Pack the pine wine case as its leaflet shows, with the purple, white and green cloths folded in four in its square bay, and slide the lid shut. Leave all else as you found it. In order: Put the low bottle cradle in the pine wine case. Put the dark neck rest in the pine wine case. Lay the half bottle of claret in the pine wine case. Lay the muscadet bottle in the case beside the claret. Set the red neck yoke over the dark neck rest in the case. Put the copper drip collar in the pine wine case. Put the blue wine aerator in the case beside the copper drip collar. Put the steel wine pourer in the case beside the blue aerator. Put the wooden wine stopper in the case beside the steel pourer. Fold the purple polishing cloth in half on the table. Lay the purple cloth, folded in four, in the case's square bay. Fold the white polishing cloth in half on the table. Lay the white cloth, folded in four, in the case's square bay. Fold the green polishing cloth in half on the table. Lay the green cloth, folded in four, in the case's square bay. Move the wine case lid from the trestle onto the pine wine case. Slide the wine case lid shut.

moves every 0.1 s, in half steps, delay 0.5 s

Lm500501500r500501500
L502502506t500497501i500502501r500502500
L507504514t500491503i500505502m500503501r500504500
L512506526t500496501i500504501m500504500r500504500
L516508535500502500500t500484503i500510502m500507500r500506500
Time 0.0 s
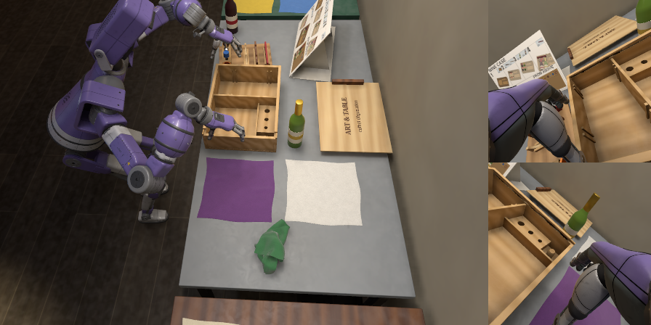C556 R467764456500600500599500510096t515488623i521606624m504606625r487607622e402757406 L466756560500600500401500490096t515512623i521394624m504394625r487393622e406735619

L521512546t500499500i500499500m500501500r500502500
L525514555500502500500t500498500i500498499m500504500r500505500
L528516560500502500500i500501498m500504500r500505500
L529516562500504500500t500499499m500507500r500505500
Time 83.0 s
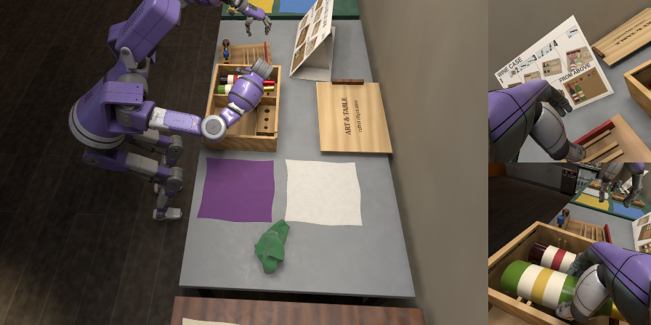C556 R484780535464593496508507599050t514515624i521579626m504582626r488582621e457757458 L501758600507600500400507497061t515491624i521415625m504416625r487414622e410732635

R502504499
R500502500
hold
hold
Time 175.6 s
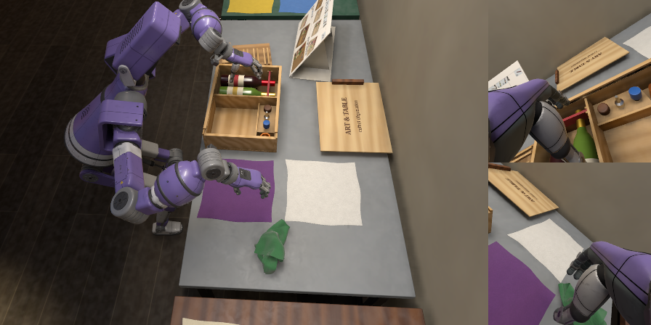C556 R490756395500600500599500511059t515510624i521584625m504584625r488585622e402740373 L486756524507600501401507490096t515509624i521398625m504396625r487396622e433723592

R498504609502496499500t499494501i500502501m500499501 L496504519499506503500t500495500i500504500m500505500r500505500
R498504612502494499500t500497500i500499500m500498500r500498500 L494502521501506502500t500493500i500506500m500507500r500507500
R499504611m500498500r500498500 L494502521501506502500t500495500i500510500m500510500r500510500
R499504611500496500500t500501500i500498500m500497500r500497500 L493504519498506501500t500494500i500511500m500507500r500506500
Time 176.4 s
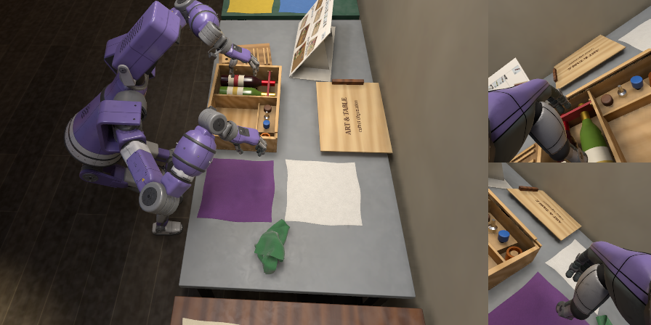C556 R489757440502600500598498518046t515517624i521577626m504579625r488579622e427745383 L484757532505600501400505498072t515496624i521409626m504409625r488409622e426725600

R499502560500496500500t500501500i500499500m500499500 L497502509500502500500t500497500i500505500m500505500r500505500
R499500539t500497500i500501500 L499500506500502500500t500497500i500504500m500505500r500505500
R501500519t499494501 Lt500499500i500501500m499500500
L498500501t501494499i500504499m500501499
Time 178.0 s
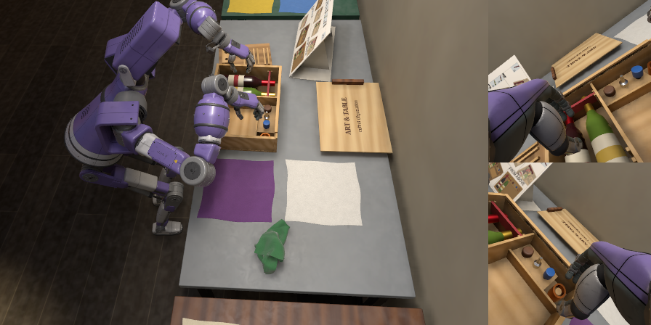C556 R489759476503600501597497523039t515520624i521574625m504574625r488575622e448745404 L482758538503600500400503504040t515480624i521426625m504426625r488425622e421727605

B496491496
B494486494
B493481491
B491477489
B489473487
B488470486
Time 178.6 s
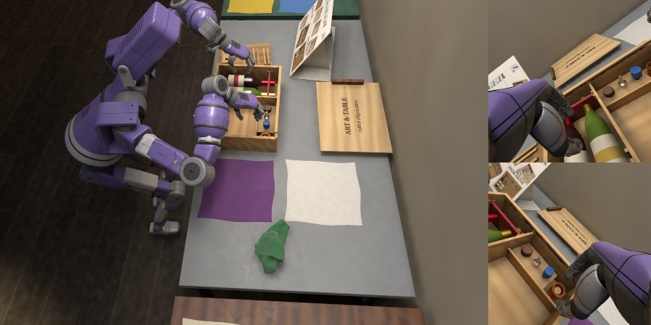C556 R488759474503600500597497523039t515520624i521574625m504574625r488575622e447745402 L482759536503600500400503504040t515481624i521426625m504426625r488425622e421727603

B487468485
B486466484
B486464484
B486464483
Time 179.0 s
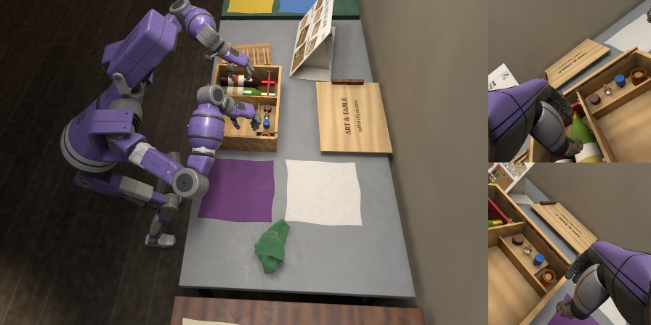C556 R485759460503600500598497520039t515520624i521574625m504574625r488575622e441745389 L480759522503600500400503508040t515481624i521426625m504426625r488425622e422728590

B485464483
B485464483
B486466484
B487467485
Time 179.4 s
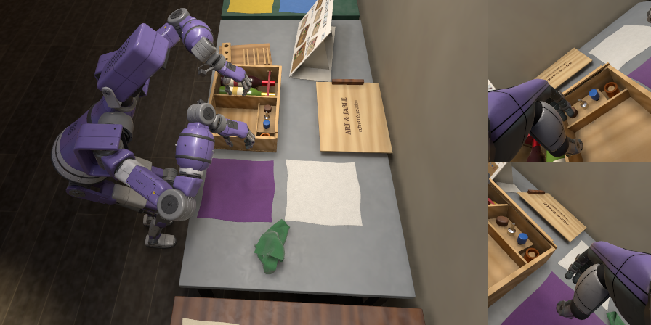C556 R477759435503600500599497514039t515520624i521574625m504574625r488575622e431745370 L476758497504600500401503513040t515481624i521426625m504426625r488425622e422727572

B488470486
L501500502 B489473487
B490476488
B492480491
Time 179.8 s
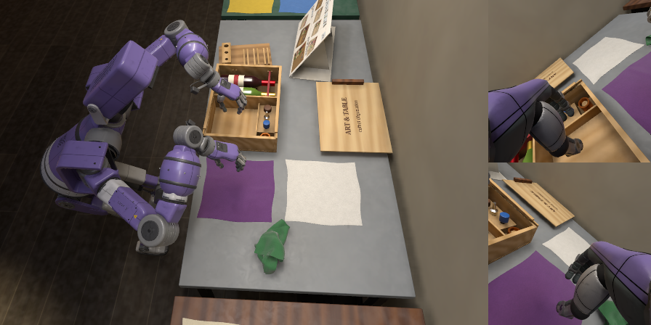C556 R470759415503600500599497510039t515520624i521574625m504574625r488575622e420745350 L472758477504600500402503517040t515481624i521426625m504426625r488425622e421727552

B494485493
B496490495
B498494497
R501500502
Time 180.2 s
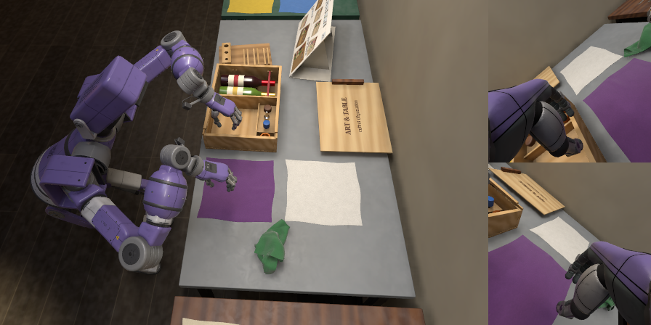C556 R463759398503600500600497506039t515520624i521574625m504574625r488575622e410745335 L467758460504600500402503521040t515481624i521426625m504426625r488425622e419727537

hold
hold
L500500500
hold
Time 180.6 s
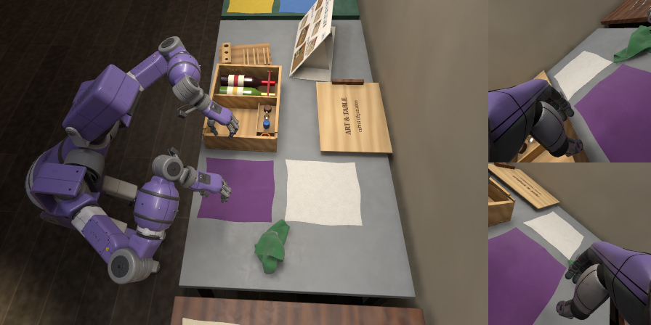C556 R460759391503600500600497504039t515520624i521574625m504574625r488575622e406745328 L466758453504600500403503523040t515481624i521426625m504426625r488425622e419727531

hold
hold
R497506502r500499500 L496506501r500501500
R492514503t500501500 L490514499t500499500i500501500
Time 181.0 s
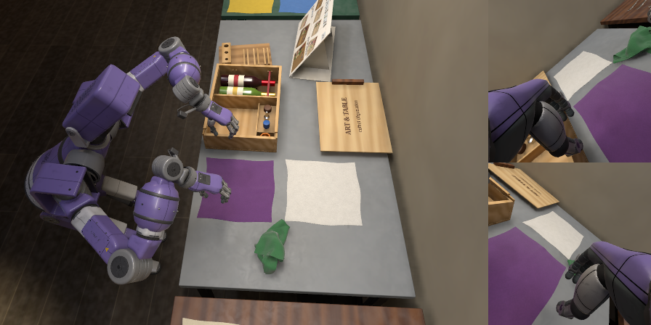C556 R460759391503600500600497504039t515520624i521574625m504574625r488575622e406745329 L466758453503600500403503523040t515481624i521426625m504426625r488425622e419728531

R486522504m500499500 L484522498m500501500
R482528505i500499500m500498500r500498500 L481528496m499500500r500502500
R476536507t500505500i500497500 L473536496t500495500i500503500m500502500
R474540508t500502500i500498500m500498500r500498500 L469540497t500498500i500501500m500502500r500502500
R472542509t500507499i500496500m500498500 L469542497t500495500i500503500
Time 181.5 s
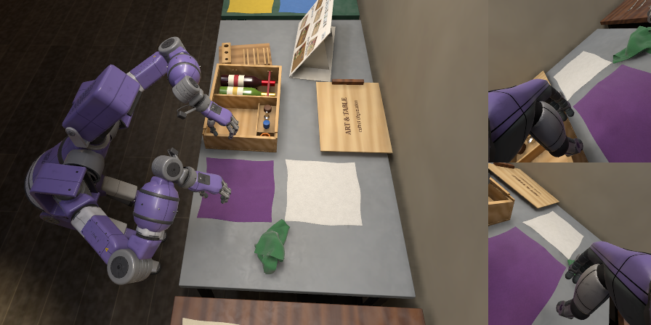C556 R460760391503600500600497504039t515520624i521574625m504574625r488575622e406746328 L465759453504600500403504523040t515481624i521426625m504426625r488425622e418728531

R472544509t500499500i500499500r500498500 L469544497t501500500i500501500m500502500r500502500
R472546509500498500500t500503500i500498500 L471546496t500501500r500501500
R476546507t500498500i501500500 L473546496t500501500m501500500r500501500e499516503
R480548506t500499500m500499500 L476548497m500501500r500501500e499514503
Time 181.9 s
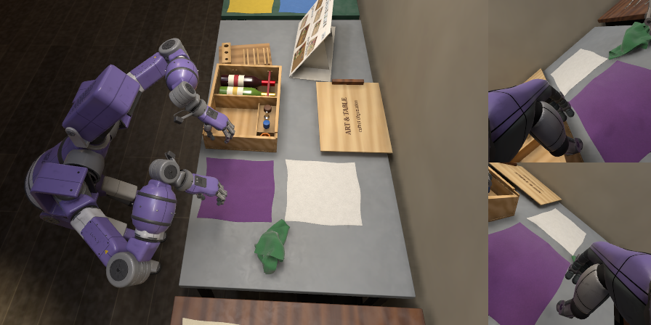C556 R455766393503600500600497504035t515522624i521572625m504573625r488573622e403750327 L460766453504600500403504523036t515478624i521428625m504427625r488427622e418731532

R483550507m500501500r500499500 L482550498m500499500
R488552503m500499500 L487554499t500495499i500503499m500501499
R494552502t500499500i499500500m500501500 L493552500498500501500t500499500i500501500m500501500r500501500
R500544500t500504500i499497500m500498500e487516494 L497544499t500495499i500502500
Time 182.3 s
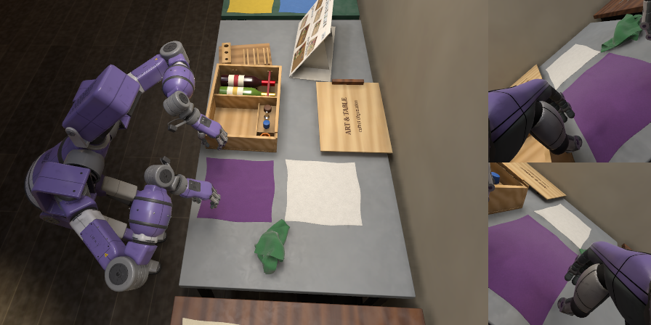C556 R449776395503600500600497505030t515525624i521570625m504571625r488571622e401755325 L454776452504600500403504523033t515477624i521430625m504429625r488429622e418735533

R500538500t500501500i499500500m500499500e489510495 L500538500t501491498i500505499m500503500
R500528500t501505499i500497499 L500530500t500501500i500499500m500501500
R500520500t500499500i500501500 L500522500i500498500
R500510500 L500510500
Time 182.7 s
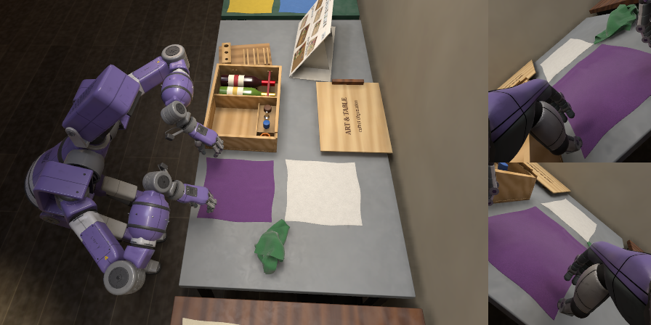C556 R446789396503600500600497505032t515523624i521570625m504571625r488570622e398761324 L450788451503600499403503523029t515475624i521431625m504430625r488430622e418741534

R499504498
hold
hold
R500502500 L500502500
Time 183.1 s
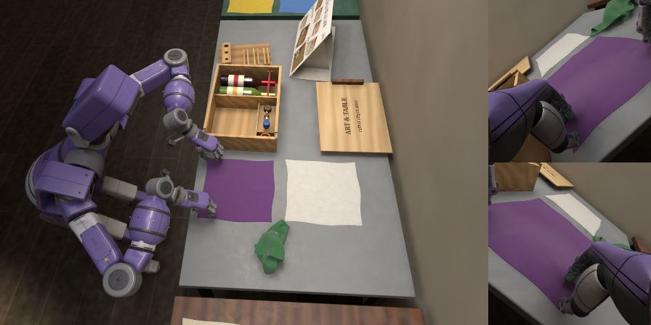C556 R446795396503600500600497505027t515527624i521568625m504570625r488570622e396763324 L450795451503600499403503523024t516471623i521433625m504431625r488430622e418745534

R500506500 L500506500
R500508500 L500510500
R500510500 L500510500
R500510500 L500508500
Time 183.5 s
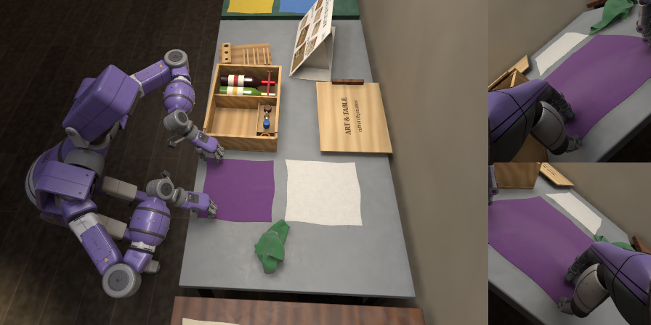C556 R446796396503600500600497505029t515525624i521569625m504570625r488570622e396763323 L450796451503600499403503523030t515475624i521430625m504431625r488430622e418745534

R500506500 L500506500
L500506500
R503504501t500499501
hold
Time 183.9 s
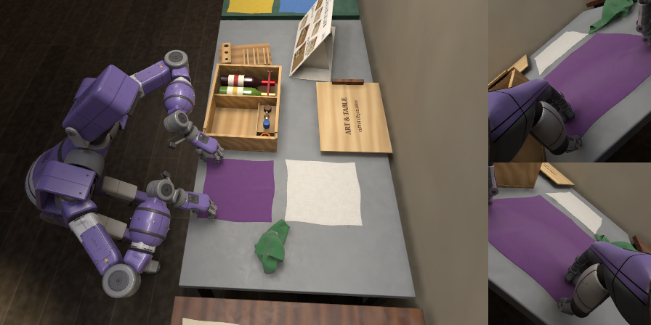C556 R446797396503600500600497505029t515525624i521569625m504570625r488570622e395764323 L450797451503600499403503523030t515475624i521430625m504431625r488430622e418746534

Rt500499501 Lt500501501
Rt500502500i500498500m500498500r500498500 Lt500499500i500502500m500502500r500502500
R500504500t501507498i500496499r500494500 L500504500t501496500m500501500r500505500
Rt501514496i500493498m500496499 Lt501488497i500506499m500503499r500505500
Rt502519495i500490498m500495499r500495500 Lt502480495i500510498m500505499r500504500
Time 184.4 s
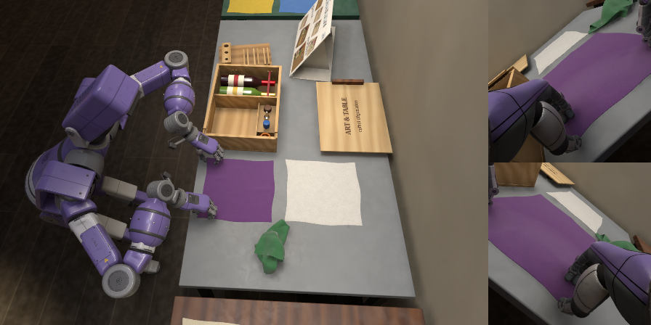C556 R446797396503600500600497505030t515524624i521569625m504570625r488570622e395764323 L450798451503600499403503523030t515475624i521430625m504431625r488430622e418746534

Rt502517495i500491498m500495499 L501502502t502481494i500510497m500506498r500503500
Rt501511497m500496499r500498500 Lt501487496i500508498m500505499r500503500
Rt500507498i500495499m500496499r500497500 Li500505499m500504499r500503500
Ri500495499r500497500 Lt500495499m500503500r500503500
Rt500506498i500494498m500497499r500497500 Li499505499m500503500r500503500
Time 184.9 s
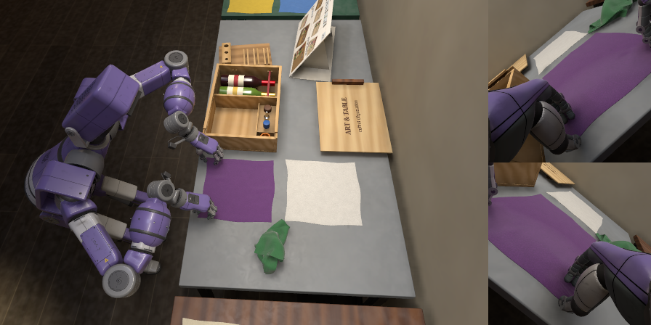C556 R446798396503600500600497505017t516533622i521564624m504567624r488565622e395764323 L450798451503600499403503523020t515469623i521434625m504433624r488435622e418746533

Rt500507498i500493498m500497500r500497500 Lt501493498i499506498m500503500r500503500
Rm500497500 Li499507498m500503500r500503500
Rm500497500r500498500 Lt501492498i500508498m500503500
Rt500508497i499491497m500496499r500498500 Lt501492497i500509498m500503499r500502500
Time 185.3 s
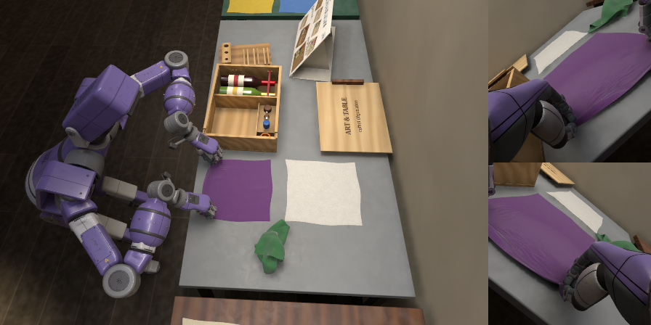C556 R446798396503600500600497505000t517544620i521558623m504561623r488561622e395764323 L450798451503600499403503523001t516456620i521441623m504440623r488439622e418746534

R500500500 Lt501491497m500504499r500502500
Rr500498500 Li499510497r500502500
Rt500509496 Lt501490496m500504499r500502500
Lt501489496i499511497m500504499r500502500
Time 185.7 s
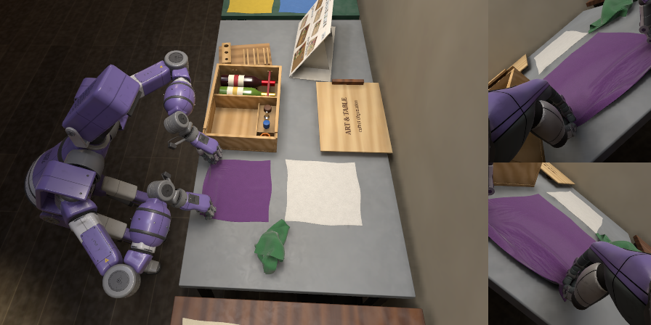C556 R446798396503600500600497505000t517545620i521558624m504559624r488558622e395764323 L450798451503600499403503523000t516456620i521441624m504442624r488442622e418746534

hold
Rt500509497m500498500 Li500511496m500505498
Ri500490497 Lt501488495i500512496r500502500
Rr500499500
Rt500510496m500497499 Lm501505498
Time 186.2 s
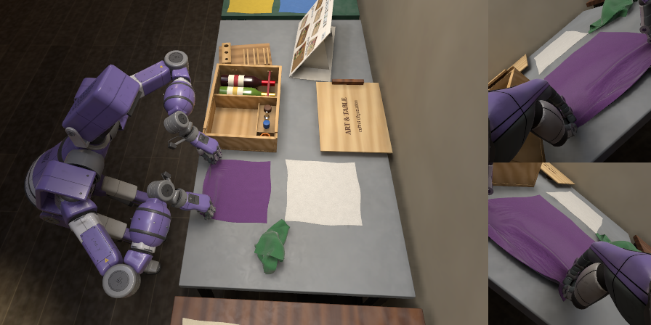C556 R446798396503600500600497505000t517545621i521558624m504557624r488556622e395764323 L450798451503600499403503523000t516456622i520441625m504444624r488446622e418746534

Ri499489496m500496499r500498500 Lt501487495
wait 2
Rt501511496i499489496 Li499513495m500505498
hold
Ri499488496
Rt501511495m501497499r500499500 Lr500501500
R500500500m501496499 L502502499
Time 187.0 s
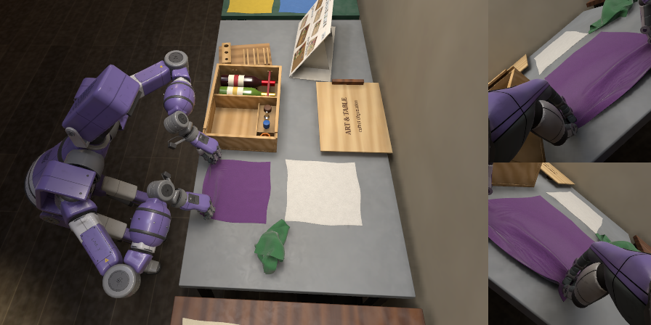C556 R446798396503600500600497505000t517546621i521558625m504556624r488554622e395764323 L450797451503600499403503523000t517456622i521441626m504444624r488447622e418746534

R502498499i499487496 L502498499
R504492499t501512495 L503494501
R506488498r500499500 L504488499
R507484500i500487495m500496498 L509484499t501486494
R507480500t501513494r500498500 L509480499
R507478500 L509478499e502482499
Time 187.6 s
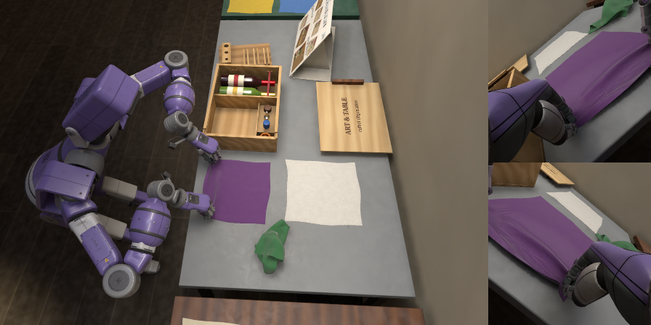C556 R446797396503600500600497505000t516546621i521558625m504555624r488553622e395764323 L450797451503600499403503523000t516456622i520441625m504444625r488448622e418746534

R506482498 L507482500
R506486498 L506486498
R504490499 L504490499
R503494501 L503494501
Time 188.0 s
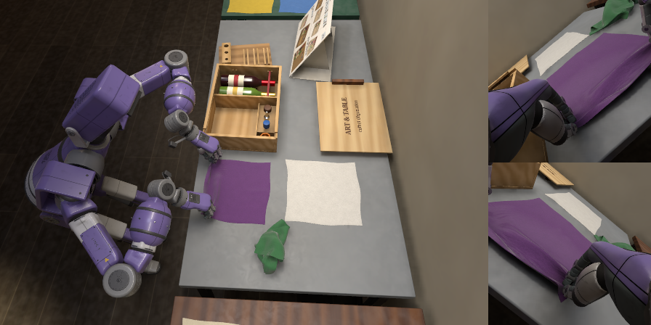C556 R447795395503600500600497505000t516545622i521557626m504555624r488552622e397763324 L451795451503600499403503523000t516456622i520441625m504444625r488448622e418744533

hold
L500498500
hold
hold
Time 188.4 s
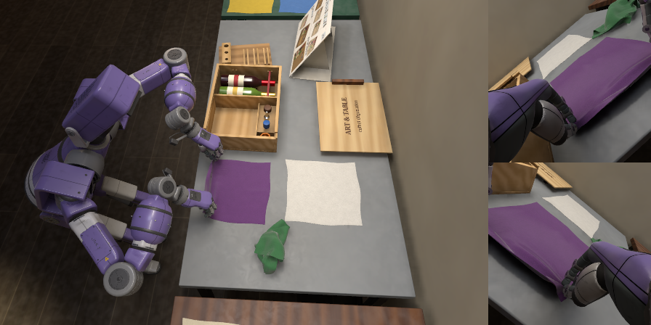C556 R449791395503600500600497505000t516546622i522556625m504554624r488551622e398761324 L453791451503600499403503523000t516456622i520441625m504444625r488448622e418742533

hold
hold
R504494499 L504496499
R507490500 L507490500
R509484499 L509484499501500502500
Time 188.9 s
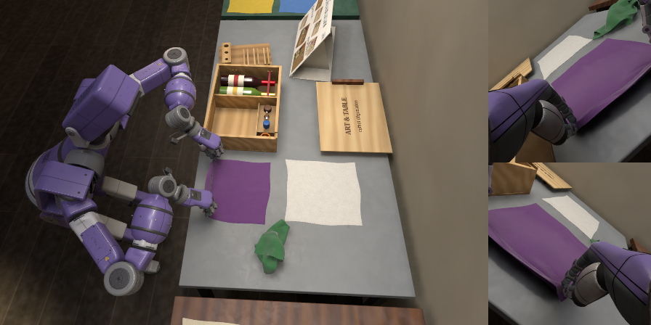C556 R449790395503600500600497505000t516546622i522556625m504554624r488551622e398761324 L453790451503600499403503523000t516456622i520441625m504444625r488448622e418742533

R512480499499500503500 L513480498
R518474498501500504500 L519474497501500504500
R522472497501500504500 L524470496501500504500
R526472495499500506500 L527472497501500504500
R528474496 L529474497501500504500
R531476496501500504500 L533476495501500504500
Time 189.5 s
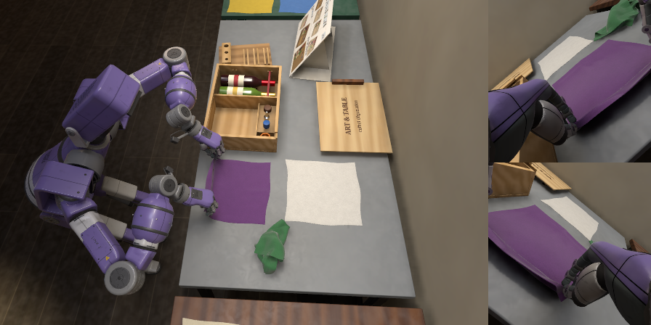C556 R450788395503600500600497505000t516546622i522556625m504554624r488551622e399760325 L454788451502600499403503523000t516456622i520441625m504444625r488448622e419740532

R531478496501500504500 L533478495502500503500
R532480493499500506500 L536480496502500503500e510482486
R534482494499500506500e515484512 L536484496501500504500
R534486494499500506500e515484512 L536488496502500506500
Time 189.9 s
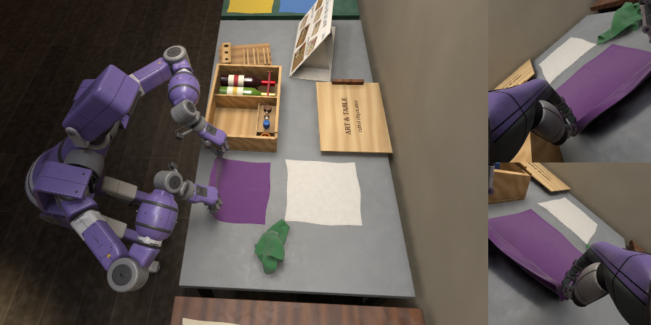C556 R455782394499600500600501505000t516546621i522556625m504554624r488551622e403757327 L459782450499600500403499523000t516456622i520441625m504444625r488448622e420737530

R536492493499500506500e516488513 L537492494502500506500
R539498493499502506500 L539496493502500506500
R539500493500502507500 L541500492502500506500
R537506494500500507500 L540506495502500506500
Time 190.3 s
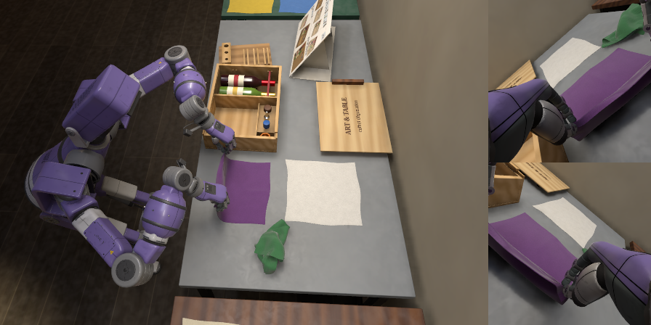C556 R462777393495600500600505505000t516546621i522556625m504554624r488551622e406754330 L467777449496600501403496523000t516456622i520441625m504444625r488448622e423734527

R537512494499500506500 L538510496502500506500
R536514496499500506500 L537514494502500506500
R534516494500500507500 L536516496502500506500
R533518495 L536518496502500506500
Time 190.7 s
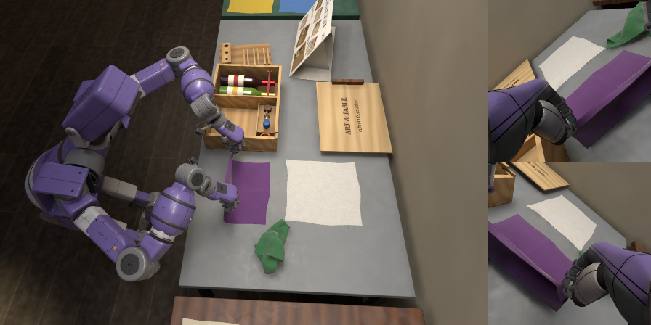C556 R470775392490599499599510504000t516546621i522556625m504554624r488551622e410752334 L475775448490600502403490523000t516456622i520441625m504444625r488448622e427733521

R533520495501500504500 L536520496501500504500
R533522495501500504500 L534522497501498504500
R531522496501500504500 L532522498502498503500
R528524496499500503500 L531524496502500503500
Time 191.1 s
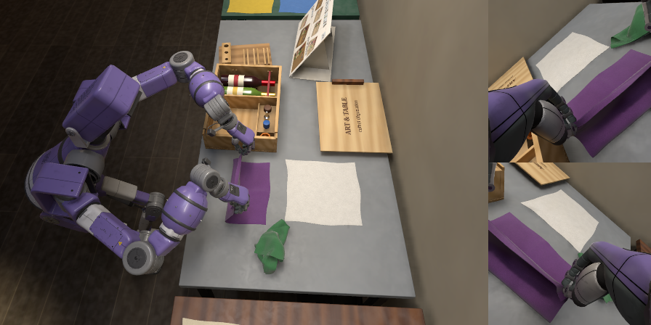C556 R478778391484599499599516505000t516546621i522556625m504554624r488551622e414752338 L483778447485599504404485523000t516456622i520441625m504444625r488448622e430735516

R528526498499500503500 L531526496e509506477
R527528497499500503500 L528528496499500503500
R527526497499500503500 L527526497
R524522496 L523524499501500502500
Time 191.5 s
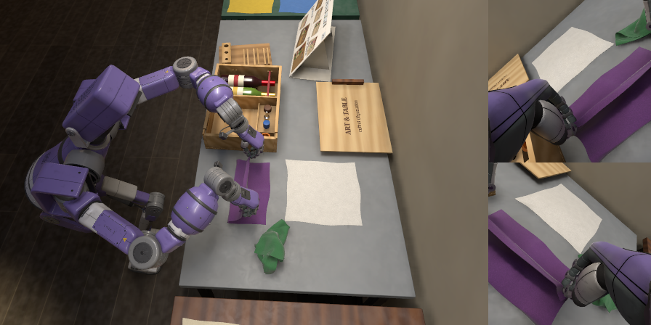C556 R485782390480598499598520505000t516546621i522556625m504554624r488551622e416753342 L491782446480598504405480522000t516456622i520441625m504444625r488448622e433737510

R519518499498500501500 L519520499501500502500
R513514498 L513514498
R509510499500500500500 L511510498
hold
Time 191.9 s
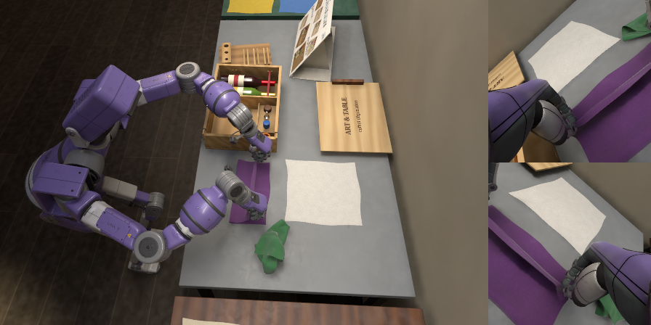C556 R491788389477597499597523505000t516546621i522556625m504554624r488551622e419754347 L497788445478597505405477522000t516456622i520441625m504444625r488448622e435739504

hold
hold
R502500499
L500500500501500502500
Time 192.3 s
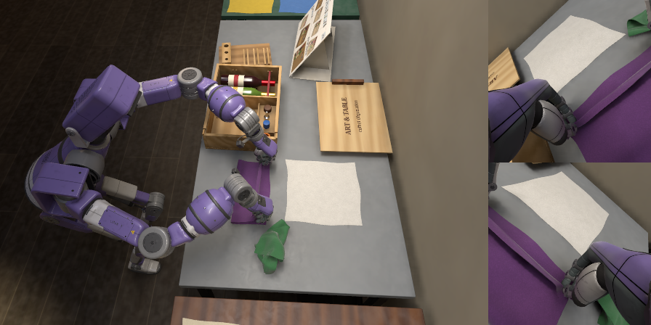C556 R495792389476597499597524505000t516546621i522556625m504554624r488551622e420755349 L501792445477597505405476522000t516456622i520441625m504444625r488448622e436741501

R504504499 L503506501
R507510500 L507510500
R507514500 L509512499
R506512498 L507512500
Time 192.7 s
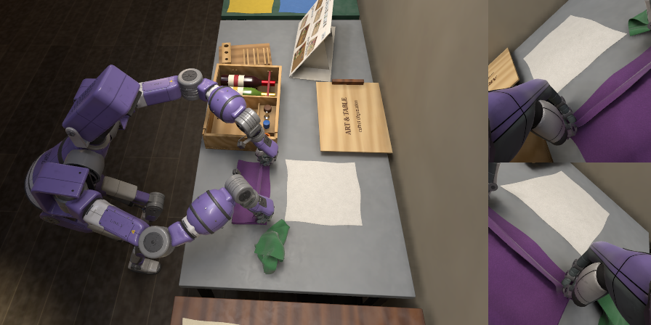C556 R495792389476597499597524505000t516546621i522556625m504554624r488551622e420755349 L501792445477597505405476522000t516456622i520441625m504444625r488448622e436741501

R504508499 L504508499
hold
hold
hold
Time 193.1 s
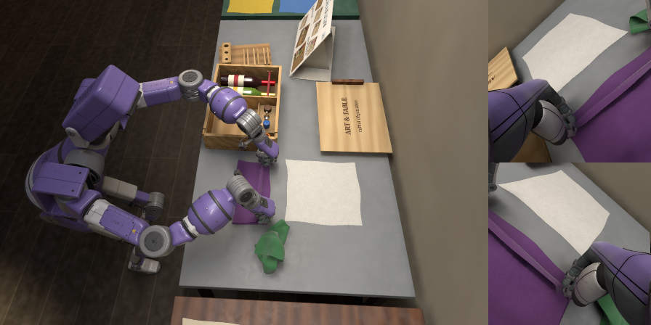C556 R496794389476597499597524505000t516546621i522556625m504554624r488551622e421756350 L503794445476597506406476522000t516456622i520441625m504444625r488448622e436742499

hold
Rt501510496i498489496m500497499r499501500 Lt501488495i500512496r500499500
Rt500501500i499495498m500501500r499505500 Lt500498499i501506498m500500499r500495500
Rt499490502i499503499m500506501r500510500 Lt499508502i501499500m500495501r500491500
Rt499486503i500505500m500508501r500510500 Lt499512503i500497500m500494501r500491500
Rt499486502i499506500 Lt498513502i500496500m500494500
Rt500492502i500504501 Lt499507501m500497500r500497500
Rt500497500i500501500 Lt500502500
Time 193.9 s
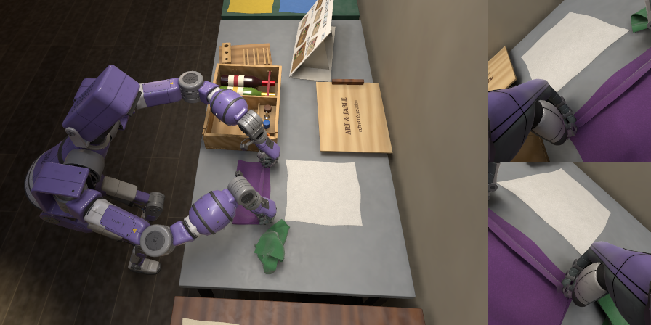C556 R497795389476597499597524505000t516546621i522557626m504554624r488551622e421756351 L503795445476597506406476522000t516456622i520441625m504445625r488448622e436743499

hold
Rt500496500i500505500m500505500r500506500 Lt500505500i500495500m500495500r500494500
Rt500495500
hold
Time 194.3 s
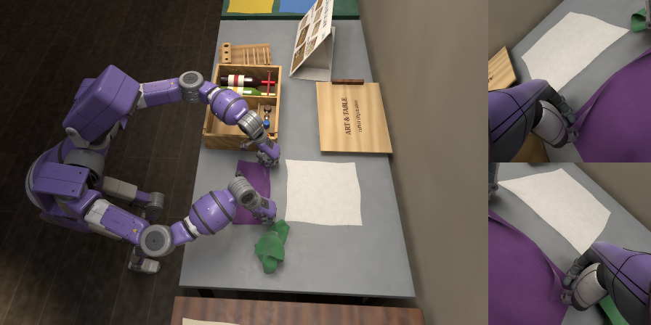C556 R497795388476597499597524505016t515531624i521562625m504562625r487562622e421756351 L503795445476597506406476522016t515469624i521438625m504438625r488438622e436743499

Li500498500
hold
hold
R500498500t500498500i500502500m500502500r500502500 Lt500502500i500498500m500498500r500498500
R500496500 L500498500
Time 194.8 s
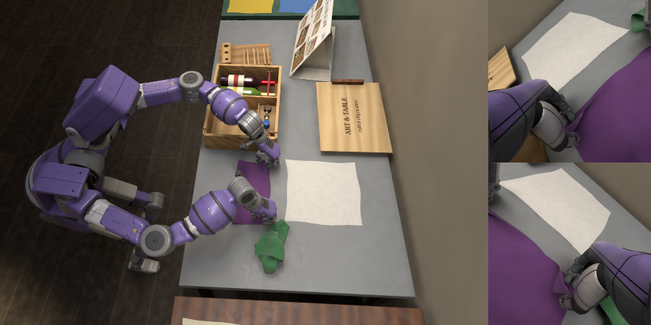C556 R497795389476597499597524505024t515528624i521566626m504566625r487567622e421756351 L503795445476597506406476522024t515473624i521434625m504433625r488433622e436743499

R500494500 L500494500
R500490500 L500488500
R500484500 L500482500
R500476500 L500478500
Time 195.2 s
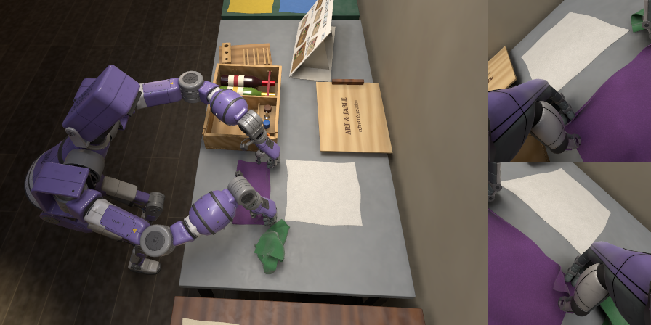C556 R497795389476597499597524505027t515526624i521568626m504568625r487569622e421756351 L503795445476597506406476522028t515474624i521432625m504432625r488431622e436743499

R500470500e502480499 L500470500
R500462500e502474499 L500460500
R499458498 L500458500
R500460500 L500462500
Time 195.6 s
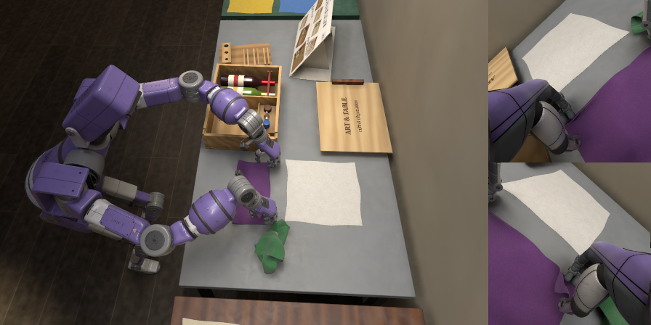C556 R497792388476597499597524505029t515525624i521569626m504569625r487570622e421755351 L503792445476597506406476522030t515475624i521431625m504431625r488430622e436742499

R500474500 L500474500
R500488500 L500488500
hold
hold
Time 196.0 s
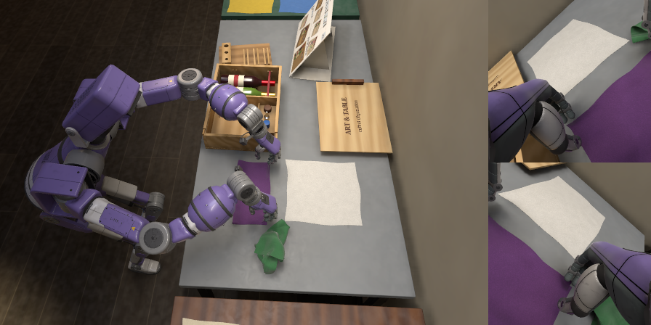C556 R497784388476597499597524505029t515525624i521569626m504569625r487570622e422750351 L503784445477597506406476522030t515475624i521431625m504431625r488430622e436738498

hold
R501498494 L498500497499504498500
R502496489501500497500 L497500492499510498500
R503494483499500496500 L496500491497514499500
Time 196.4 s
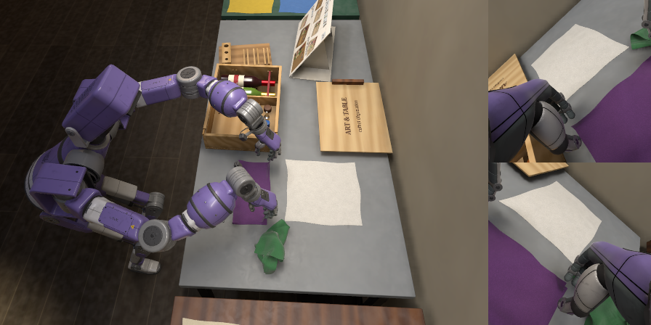C556 R497781388476597499597524505029t515525624i521569626m504569625r487570622e422748351 L503781445476597506406476522030t515475624i521431625m504431625r488430622e436736498

R502492477501500494500 L494500487497518499500i500499500m500499500
R503488472500500493500 L491500487498522497500e497498509
R504486466500500493500 L491500482495526496500t500501500r500499500
R506486465501500490500 L491498482495528496500
R506486462501500490500 L489500481496530498500
